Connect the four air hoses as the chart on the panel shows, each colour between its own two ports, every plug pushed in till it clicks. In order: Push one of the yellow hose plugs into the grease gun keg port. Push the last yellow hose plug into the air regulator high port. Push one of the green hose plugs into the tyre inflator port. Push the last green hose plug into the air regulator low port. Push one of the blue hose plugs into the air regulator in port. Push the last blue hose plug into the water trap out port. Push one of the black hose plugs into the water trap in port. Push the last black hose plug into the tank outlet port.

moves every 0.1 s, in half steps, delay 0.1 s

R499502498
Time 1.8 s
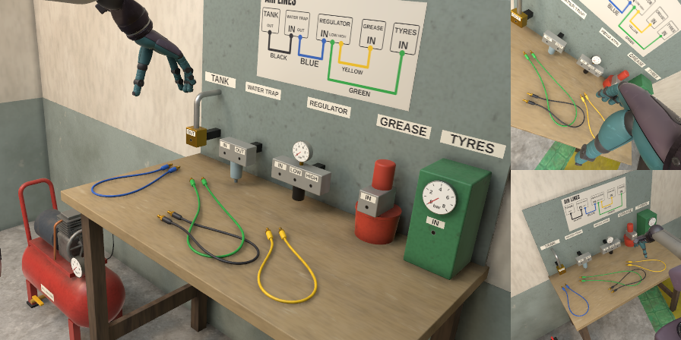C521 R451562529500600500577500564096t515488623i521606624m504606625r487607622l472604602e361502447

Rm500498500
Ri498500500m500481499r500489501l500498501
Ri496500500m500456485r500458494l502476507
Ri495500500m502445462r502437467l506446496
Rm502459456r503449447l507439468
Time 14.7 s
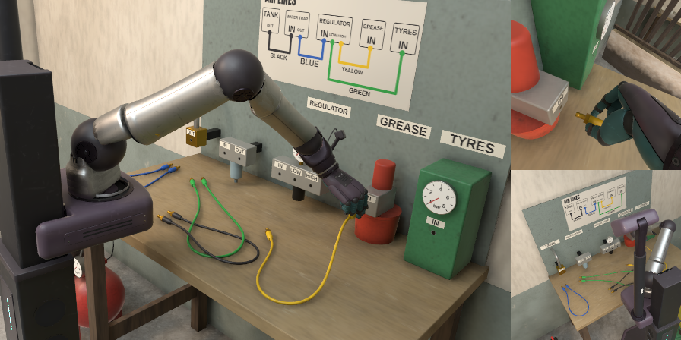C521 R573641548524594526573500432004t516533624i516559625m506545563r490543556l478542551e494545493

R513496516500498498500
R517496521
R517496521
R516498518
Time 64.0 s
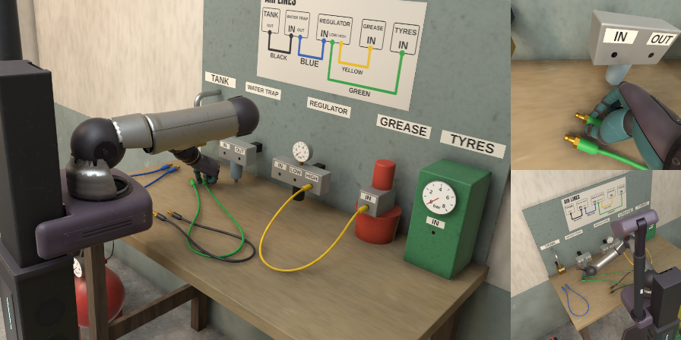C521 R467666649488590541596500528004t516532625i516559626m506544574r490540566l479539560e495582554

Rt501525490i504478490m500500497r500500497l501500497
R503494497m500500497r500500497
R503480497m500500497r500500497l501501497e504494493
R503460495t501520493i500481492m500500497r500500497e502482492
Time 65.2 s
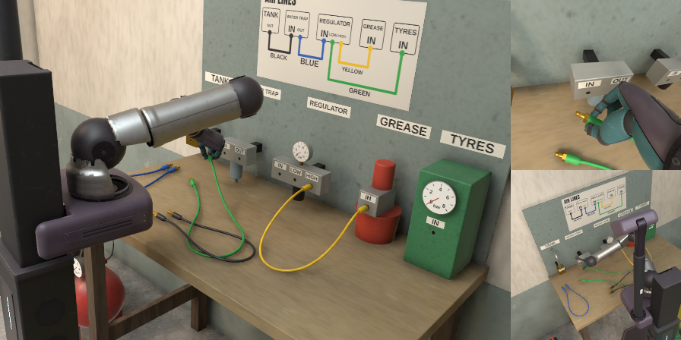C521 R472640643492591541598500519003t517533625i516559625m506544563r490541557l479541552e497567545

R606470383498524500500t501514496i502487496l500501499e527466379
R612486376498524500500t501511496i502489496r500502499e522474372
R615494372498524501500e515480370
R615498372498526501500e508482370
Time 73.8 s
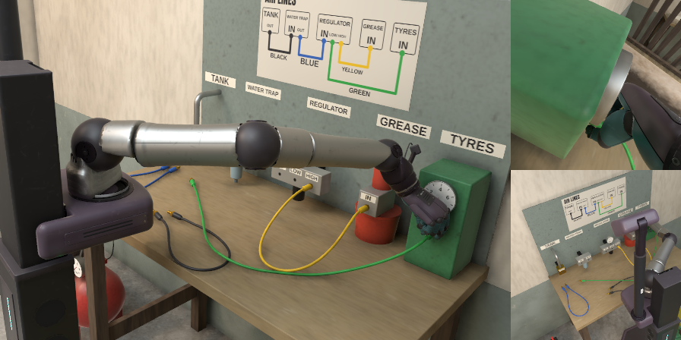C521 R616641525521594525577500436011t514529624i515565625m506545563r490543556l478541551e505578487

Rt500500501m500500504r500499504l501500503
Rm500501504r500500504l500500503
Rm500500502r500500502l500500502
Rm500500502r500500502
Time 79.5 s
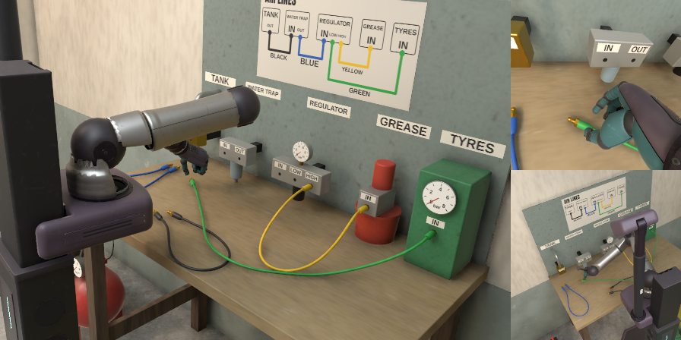C521 R458655642488591540596500529016t515526625i515569625m507544574r490540566l479539560e495575552

R501500496
R503500495
hold
R501498496
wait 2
R499514504500502500500
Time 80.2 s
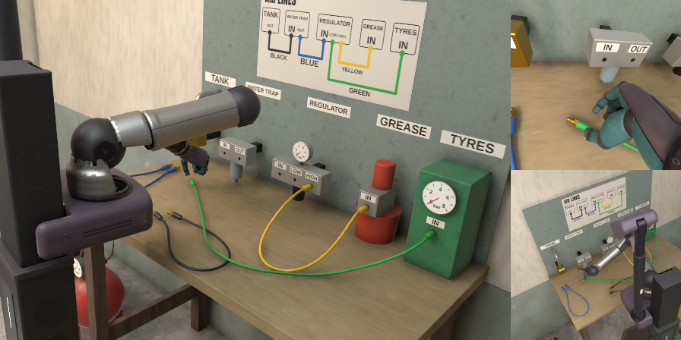C521 R458655641488591540596500529016t515526625i515569625m507544574r490540566l479539560e496575552

R498528510500504500500
R496538516
R496538516
R496536516
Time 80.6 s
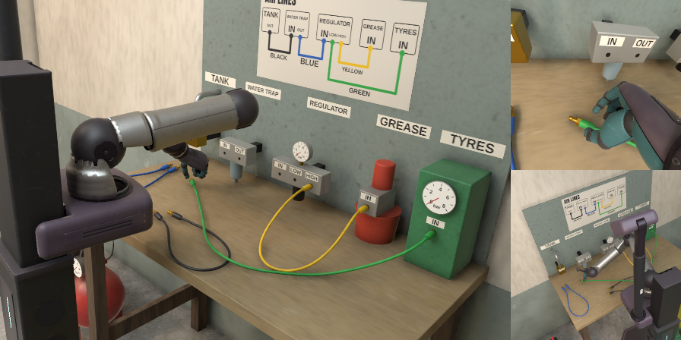C521 R458660643488591540596500528016t515526625i515569625m507544574r490540566l479539560e495577554

R497532512
R496526509
R496520507
R497512503e499518506
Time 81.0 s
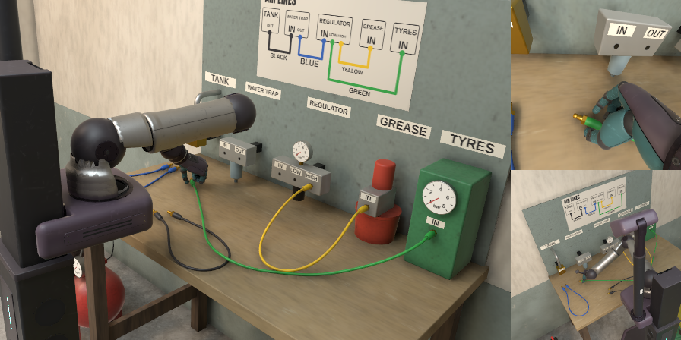C521 R457665645488591540596500528016t515526625i515569625m507544574r490540566l479539560e493581557

hold
hold
hold
Rt500499499
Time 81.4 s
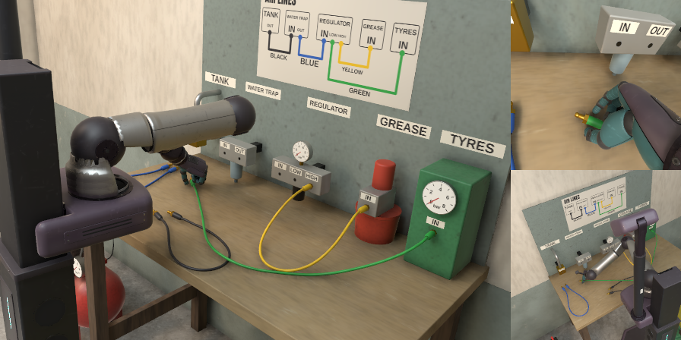C521 R457666646488591540596500528016t515525624i515569625m507544574r490540566l479539560e493583558

hold
Rt500503500i499496500
hold
Ri500496500
Rt500507499i501494499
Rt502518495i503484495m500500497r500501498l500500498
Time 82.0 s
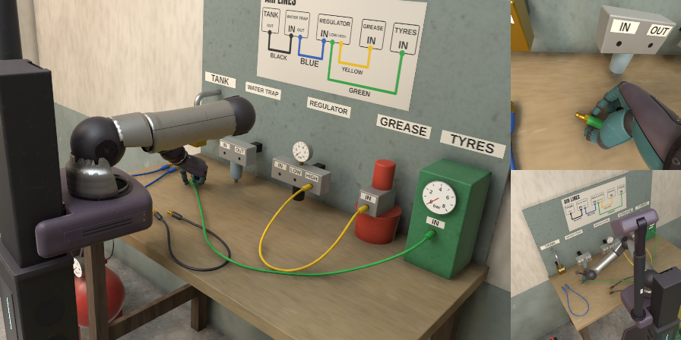C521 R457666646488591541596500528013t515527625i515566625m507544574r490540566l479539560e493583558

Rt502523492i503479492r500500497l501500497
R500500498t499497501i499505502m500500501r500500501l500501500
Rt499495501i499506502r500500502l500500501
Rt498494502i499506502
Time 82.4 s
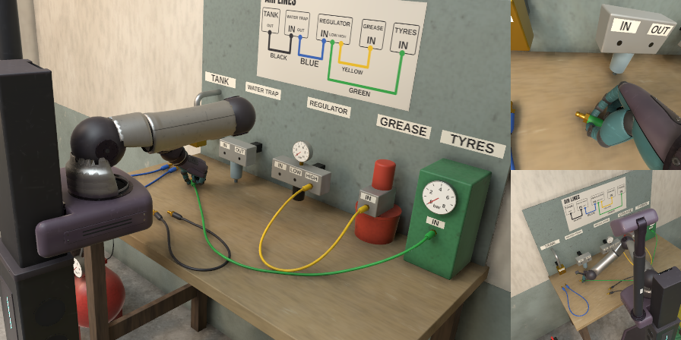C521 R457666646488591541596500528005t516533624i516561625m507544573r490540565l479539558e493583558

Rt498495501i499505501l500500501
Ri499505501
Rt499504500i500496500
Ri500495500
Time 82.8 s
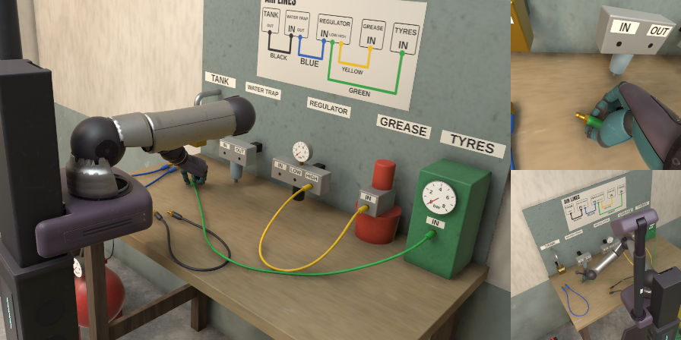C521 R457666646488591541596500528009t515530624i515564626m507544574r490540566l479539560e493583558

Rt500505500i501494500
Rt500506500i501493500
Rt500505498i501494498
Rt500514495i502486494m500500498r500500498l500500498
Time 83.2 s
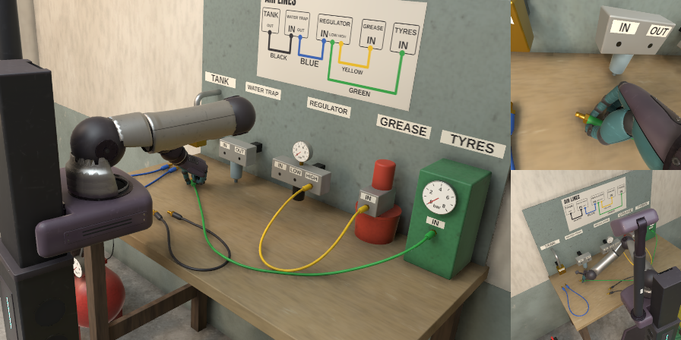C521 R457666646488591541596500528005t516532625i516560627m507544574r490540566l479539560e493583558

Rt502522491i504479490m500500497r500500497l501500497
Rt502524491i504478491m500500497
Rm500500497r500500497l501501497
Ri502479491m500500497r500500497
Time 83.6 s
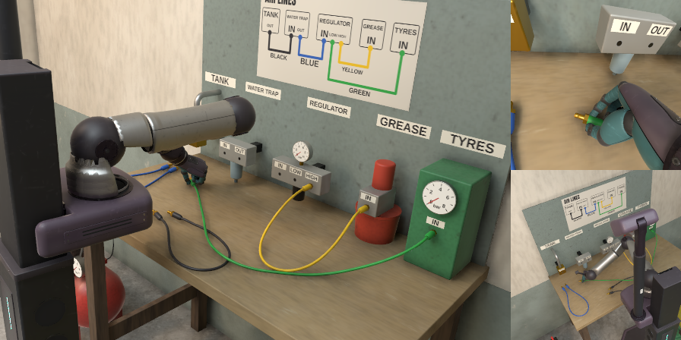C521 R457666646488591541596500528003t516534624i518558625m507544571r490540563l479539557e493583558

Rm500500497l500500498
R500498498m500500497r500500497l500500498
R500488498
R503474497500502500500t503523491m500500497r500501497l500501498
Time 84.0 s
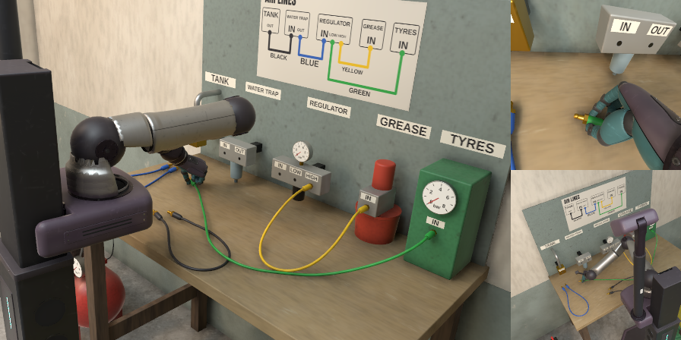C521 R457666646488591540596500528002t515534624i519558626m507544567r490540559l479540554e493583558

R503452495500504500500t503519493i500482492m500500497l500501498
R504434491500508500500t504512496i499488495m500500497r500501498
R507412487500514500500t504510497i499491496m500501498r499501498l500501498e499452487
R513396483498520500500i501490497m500501498e498446485
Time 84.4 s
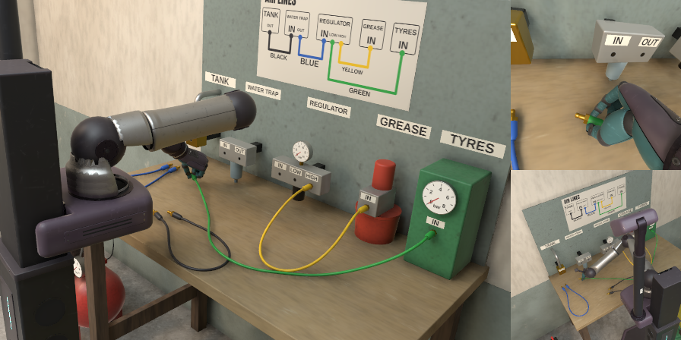C521 R458659645489591541597500525003t516533624i516559625m507544564r490541557l478541552e493579557

R520388476498528500500i501490497r499501499e499440481
R530388464498532500500t501513496i502488496r500502499e498438477
R547402444496540499500t501515496i502485495e505442464
R567422424496544499500t501517495i503483494e513450450
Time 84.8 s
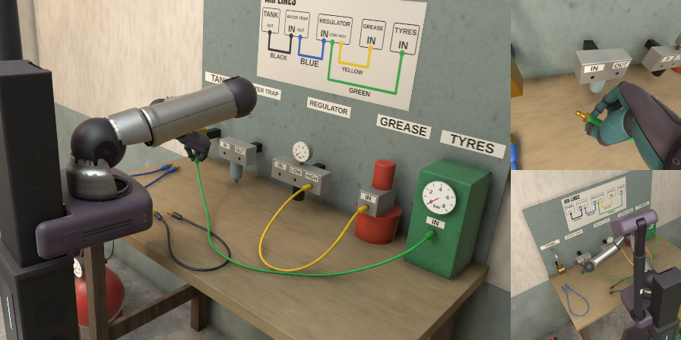C521 R463640640497591541600500507003t517534624i516559625m507545562r490543556l478542551e493568552

R588448405496548499500t501519493i503481492e523464434
R599472393496550501500t502521492i504479491e528474422
R608486385496550501500t502522491i504478490e530482415
R610494384496550501500i504478491e529486410
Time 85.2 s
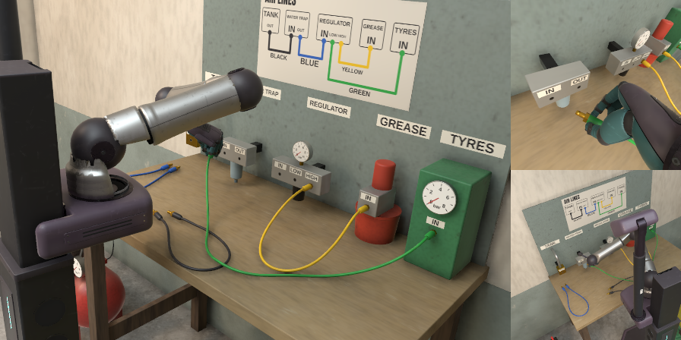C521 R476634627506592539599500484003t517534624i516559625m507545562r490543556l478542550e496563544

R612496382496550501500t501518493i501481492e525488409
R613498380496550501500t502520492i499478490e522490406
R613498380496548501500t503513495i499485494e518492404
R612498382496546501500t503511496i498487495e515492401
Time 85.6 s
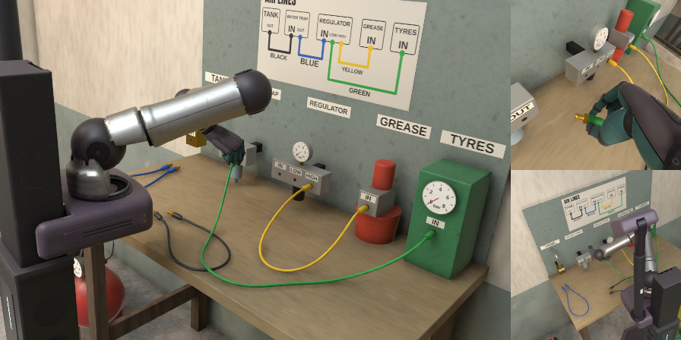C521 R494633609515593534591500458002t515535624i524558626m507545562r490543556l478542550e501561529

R610498385496542501500t506509498i493489496e511492402
R606500393496538501500i499490497e507496409
R596506415498530501500i501491497
R585514441498522501500t500511497
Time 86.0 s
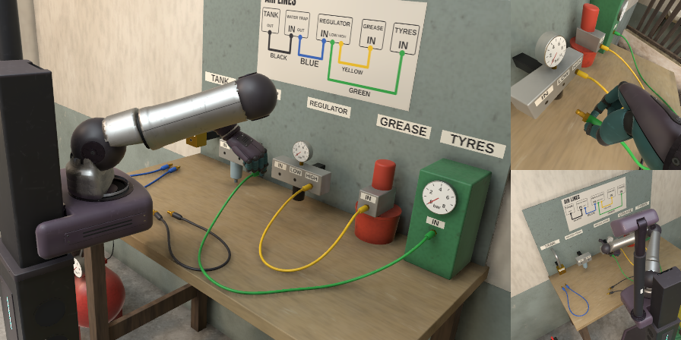C521 R512633591522593528579500439004t519533624i516559626m507545562r490543556l478542550e503560514

R573524473498514500500
R560532499
R547534516500504500500
R535532523
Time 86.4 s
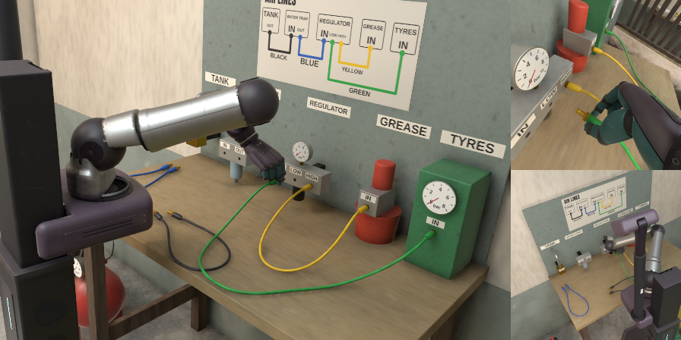C521 R524637587523594525574500433004t518534624i516560626m507545562r490543556l478542550e504561508

R522522518
hold
hold
Rt499510497i502489497
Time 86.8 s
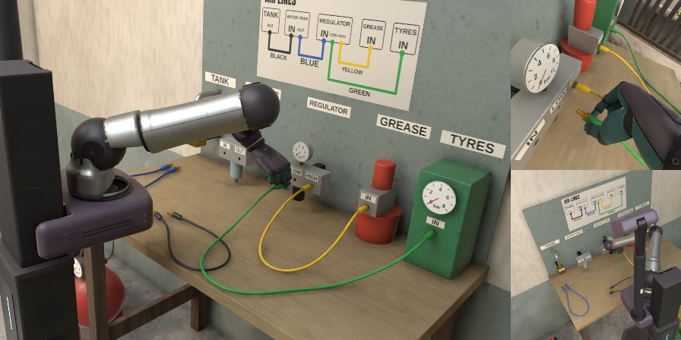C521 R528641590523594525574500432004t518534624i516560626m507545562r490543556l478542550e504564511

hold
hold
hold
hold
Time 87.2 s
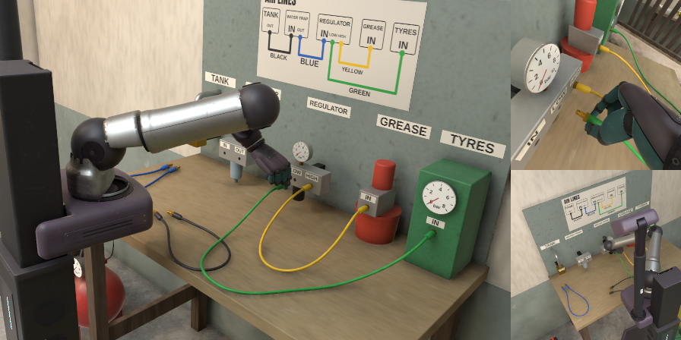C521 R528641590523594526574500432004t517534624i516560626m507545562r490543556l478542550e505565511

R498498500
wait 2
R503496505498494501500
R509496513495488505500
R512494518492486506500
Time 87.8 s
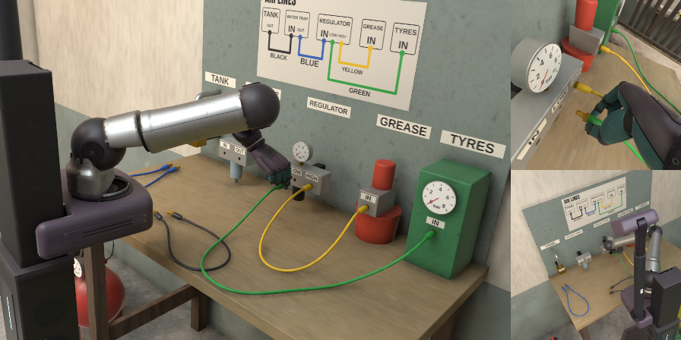C521 R528641591522594525575500434004t517534624i516560626m507545562r490543556l478542550e504564512

R512494518492486506500t499509497
R507496512495490503500
hold
hold
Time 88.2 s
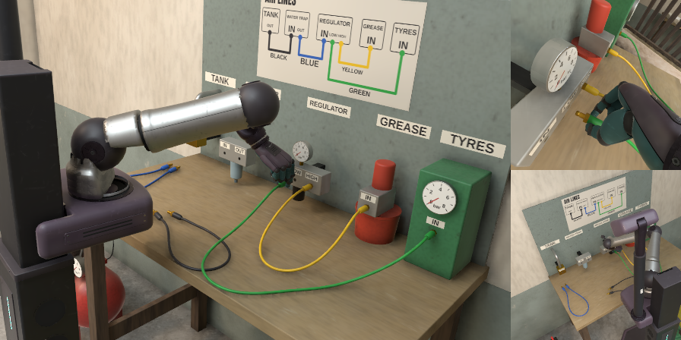C521 R529640593518596523579500439004t516533624i516559626m507545562r490543556l478542550e504564513

R500498498
hold
hold
R505498503e502508499
R511498507
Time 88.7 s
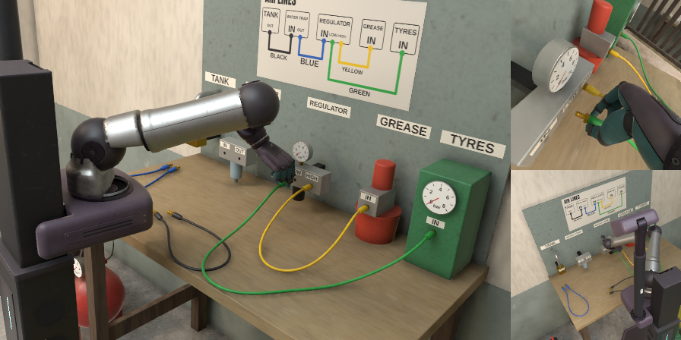C521 R530640593518596523579500439004t516533624i516559626m507545562r490543556l478542550e504564513

R514498510
R514498510
R512498511
R512498511
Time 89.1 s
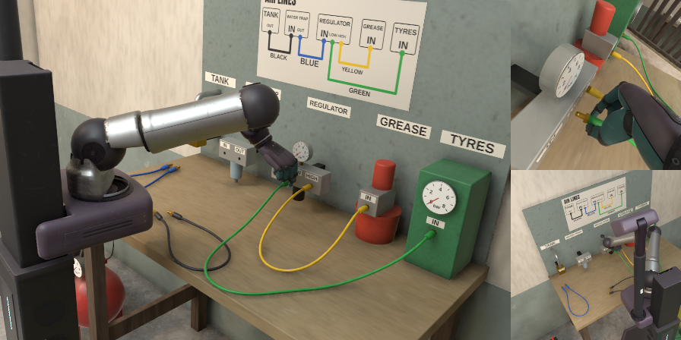C521 R532640595518596523579500439004t516533624i516559626m507545562r490543556l478542550e505565514

R509498513
R510498511
hold
hold
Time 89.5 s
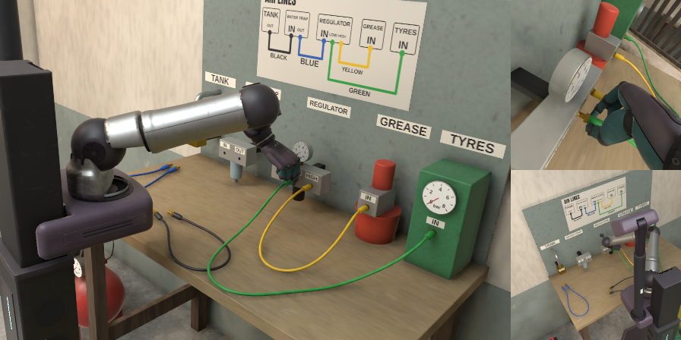C521 R534640597518596523579499439004t516534624i516560626m507545562r490543556l478542550e505566516

R501498502t502511497i502488496
Rt502513496i502486495
Rt503516495i503483494
Rt503518494i503481493
R500498502t504523491i505476489m500500501
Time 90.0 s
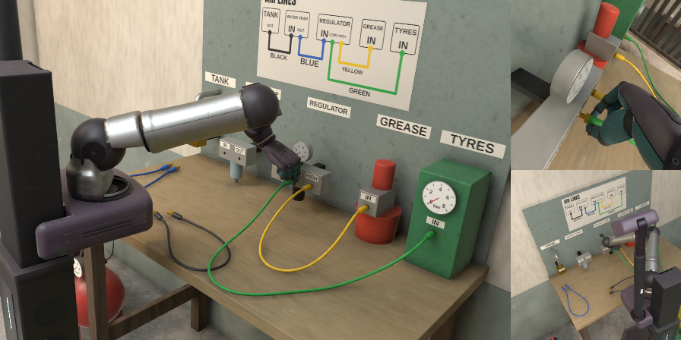C521 R534640597518596523579499439003t515534624i516559626m507545562r490543556l478542550e505566516

R500498508t504529487i505471485
R500500515i506470485
R504500517t505530487
R505500520
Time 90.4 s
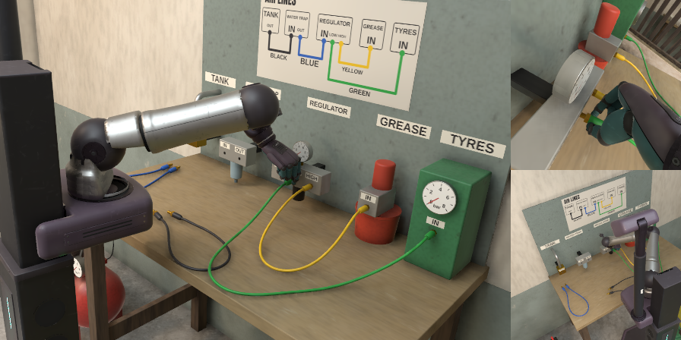C521 R534640598518596523579499439002t515535624i516559626m507545563r490543556l478542550e505566517

R504500517
R506498518
R507500520
R507500520
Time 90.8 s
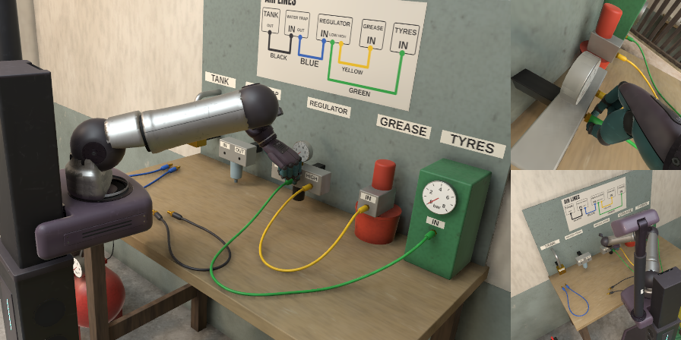C521 R535641599518596522579499439002t515535624i516560626m507545563r490543556l478542550e504566519

R507500522
R505500520
R505500520t504529487
R505500520
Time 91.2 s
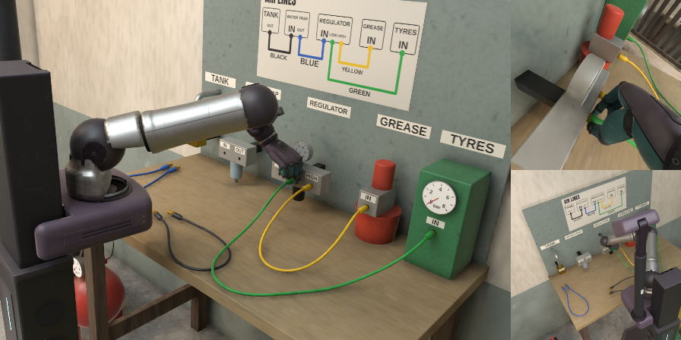C521 R536641600518596522579499438002t514536624i515561626m507545563r490543556l478542550e504567520

R505500520
hold
hold
R503500511
R501500504
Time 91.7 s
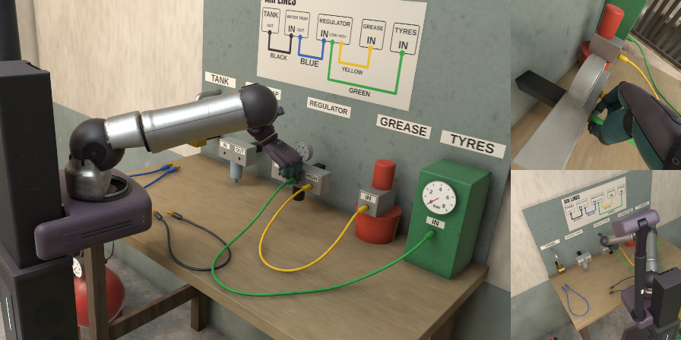C521 R536640601518596522578499438001t513537623i515561626m507545563r490543556l478542550e504567521

R498498500
R497498497
R495498497
R495498495
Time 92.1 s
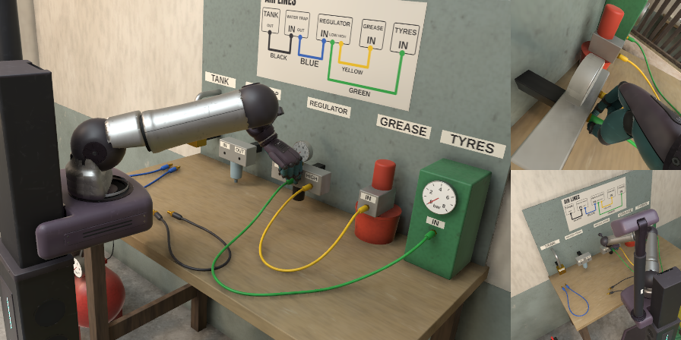C521 R536641600518596523579499439001t515537624i515561626m507545563r490543556l478542550e504566519

hold
hold
Rt502525489i506471487m500500499
Rt501517494i504478492
Rt500518493i504477491
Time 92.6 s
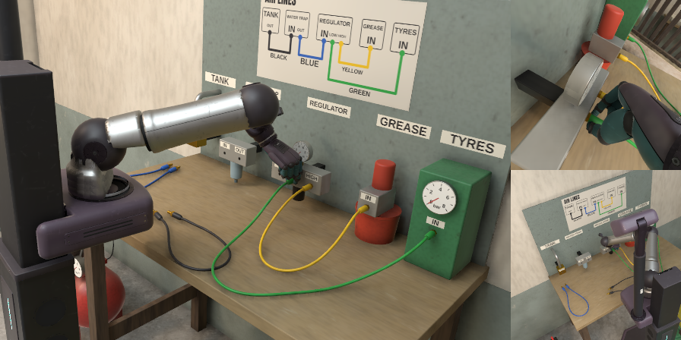C521 R535640600518596523579499439002t516536624i517561626m507545562r490543556l478542550e504566519

Rt501521491i505474489
Rt500518493i503479492
Rt500506498i502493498
Rt500499500i501501500
Rt500497500i500503500
Rt500495500i500505500
Rt499490500i499508499m500498504r500498504l500499504
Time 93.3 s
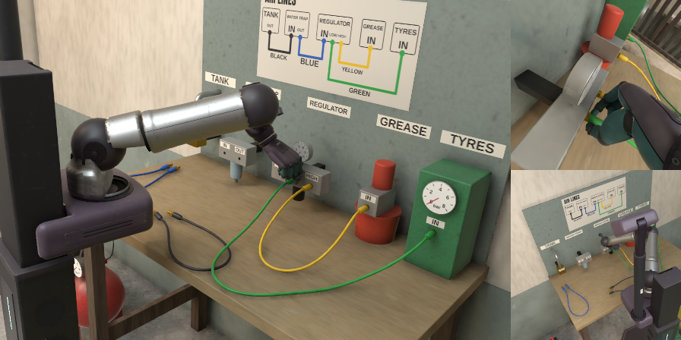C521 R535640600518596523579500439005t516534624i516563626m507545562r490543556l478542550e504566518

Rt499492500i499505499m500498507l500499503
Ri499502499m500498508r500498507l501498506
Rt500499500m499500506r500500504l500500503
Ri500499500m499501505r500500504l500500503
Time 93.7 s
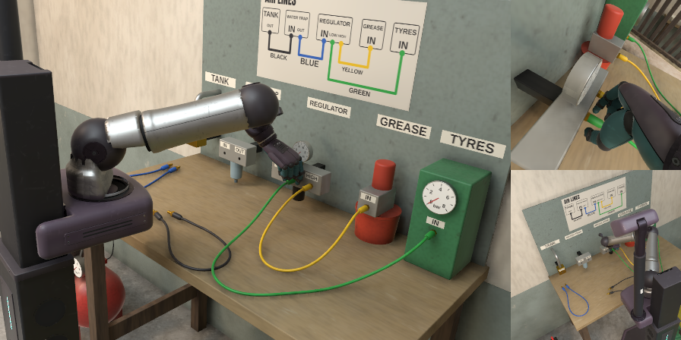C521 R535640600518596523579500439016t515525624i515569625m507543569r490541560l478540554e504566518

Rr500500502l500500502
Rr500500502
Rm500500501r500500502
Rm500500501l500500501
Rr500499501
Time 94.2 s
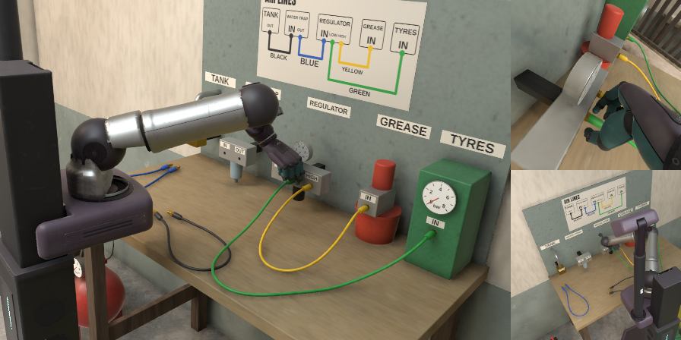C521 R535640600518596523579500439016t515525624i515569625m506543574r490541565l478540558e504566518

R499494498
R492478492e500492485
R483458485l501499501e497482481
R466444489
R448446501
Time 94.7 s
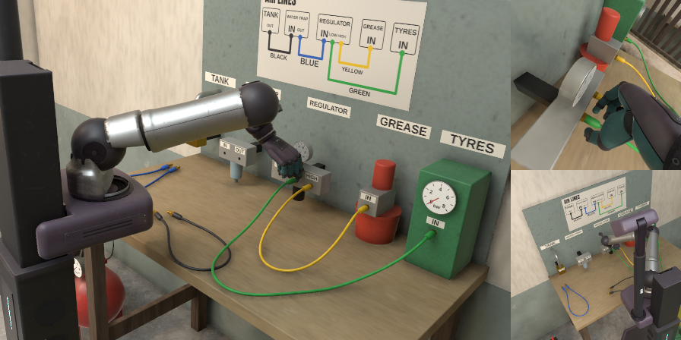C521 R534637598518596523579500439016t515525624i515569625m506543574r490540566l478539559e504565517

R422462530502498500500
R401482557
R382498582502498499500e487508594
R369504593503498497500e482518613
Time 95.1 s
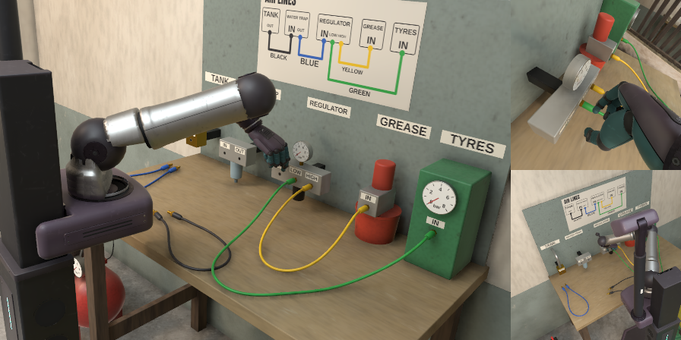C521 R522631604518595524580500440016t515525624i515569625m506543574r490540566l479539560e503561520

R364508597503498497500e464498625
R364508597505498497500e453492626
R364508597505498497500e436478630
R364506597505498497500e426482630
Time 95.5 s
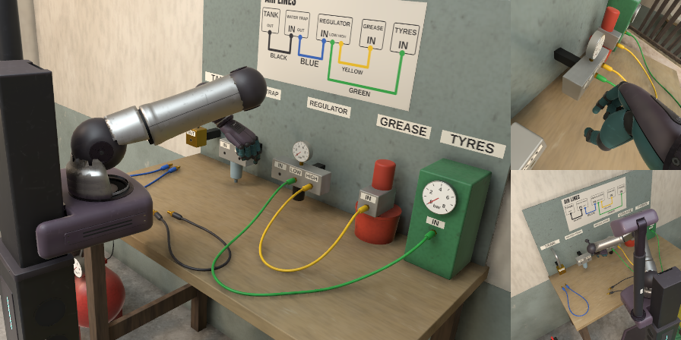C521 R501633619520594526580500441016t515525624i515569625m506543574r490540566l479539560e498561539

R364506597505496497500
R364506597505496497500e409492621
R364508597505496497500e404502616
R364506597505498497500
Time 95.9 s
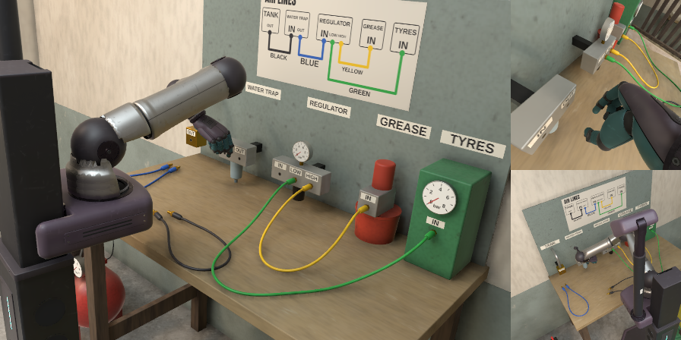C521 R479634635521594529581500442016t515525624i515569625m506543574r490540566l479539560e486559559

R362508597505498497500e393520605
R364510596505498497500e380518599
R370518591507496498500
R377528586507496498500
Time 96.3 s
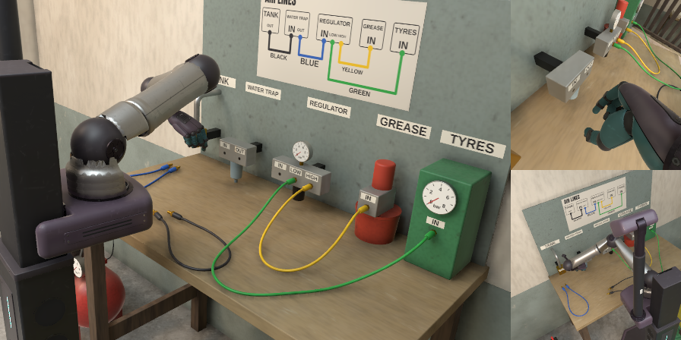C521 R455636653522592531582500443016t515525624i515569625m506543574r490540566l479539560e464562580

R395544572
R412556560505498497500
R430568548
R443576539
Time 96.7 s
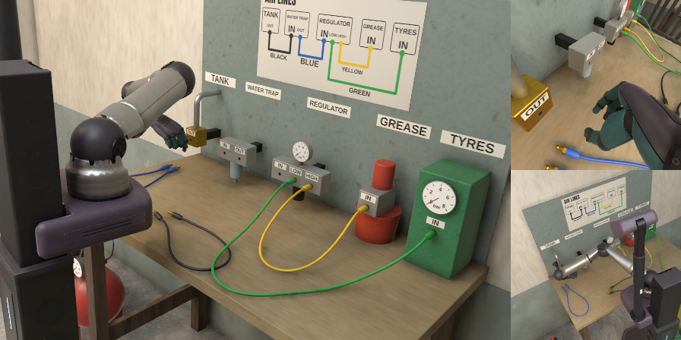C521 R441643663523591533583500444016t515525624i515569625m506543574r490540566l479539560e452569588

R456572528502498499500
R468558521
R481536512502498499500
hold
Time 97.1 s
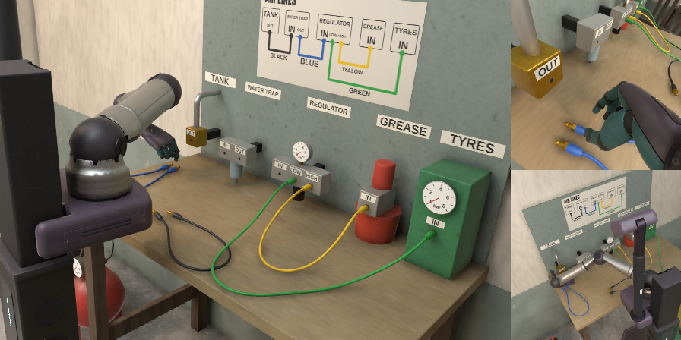C521 R434654669523591534583500444016t515525624i515569625m506543574r490540566l479539560e441579593

R496506499
hold
hold
hold
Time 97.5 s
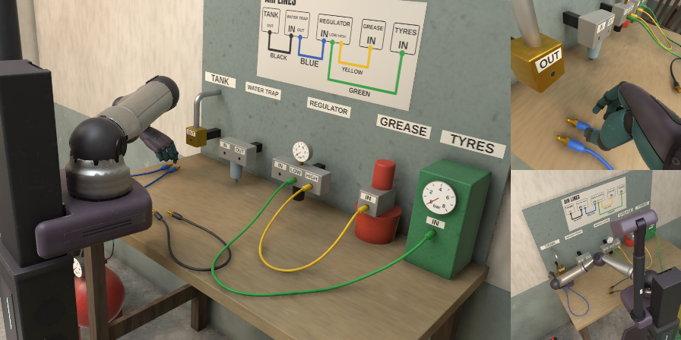C521 R434655669523591535583500445016t515525624i515569625m506543574r490540566l479539560e440580594

R503512503
R508528508502502500500
R509538513
R509538513
R510534511
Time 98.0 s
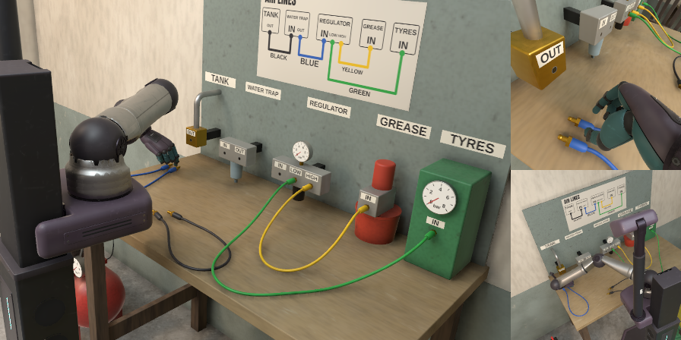C521 R435660671523591535583500444016t515525624i515569625m506543574r490540566l479539560e438584594

R510530509
R508526508
R505520505
R503512503
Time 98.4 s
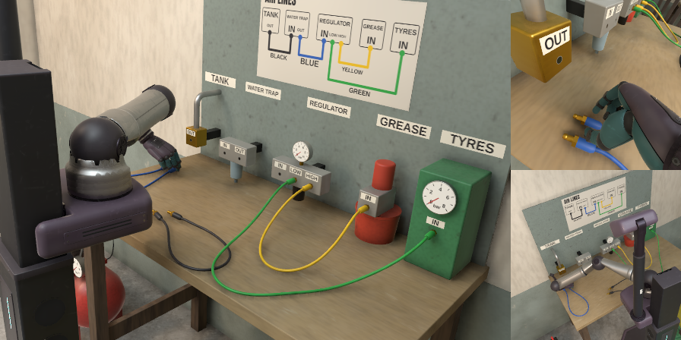C521 R436665673523591535583500444016t515525624i515569625m506543574r490540566l479539560e437588595

hold
hold
Rt500502500i500497500
Rt501507499i501493499m500500498r500500498l500501498
